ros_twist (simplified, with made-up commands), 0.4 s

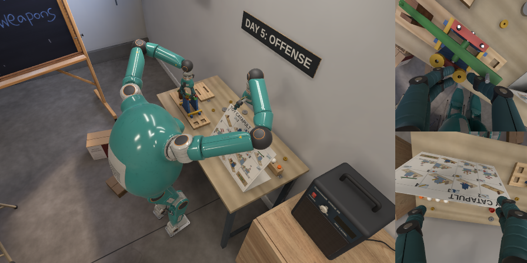R 453 -239 339, 0 0 -100, 0 100 0, 126, tips 0 -75 146, 12 74 147, -12 74 147. L 417 229 180, -1 3 -100, 36 -93 -3, 22, tips 0 19 145, 12 -20 146, -12 -20 146. Base. Camera -309 -760 1204, 42 51 -75, 77 -64 -1

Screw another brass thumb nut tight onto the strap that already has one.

right_twist: {linear: {x: 0.000, y: 0.000, z: 0.000}, angular: {x: 0.00, y: 0.00, z: 0.00}}
right_gripper: {position: 0.126}
right_thumb: {thumb_x: 0.000, thumb_y: 0.000, thumb_z: 0.000}
right_index: {index_x: 0.000, index_y: 0.000, index_z: 0.000}
right_middle: {middle_x: 0.000, middle_y: 0.000, middle_z: 0.000}
left_twist: {linear: {x: 0.000, y: 0.001, z: 0.000}, angular: {x: 0.00, y: 0.00, z: -0.16}}
left_gripper: {position: 0.017}
left_thumb: {thumb_x: 0.000, thumb_y: -0.005, thumb_z: 0.000}
left_index: {index_x: 0.000, index_y: 0.011, index_z: 0.000}
left_middle: {middle_x: 0.000, middle_y: 0.004, middle_z: 0.002}
cmd_vel: {linear: {x: 0.000, y: 0.000}, angular: {z: 0.000}}
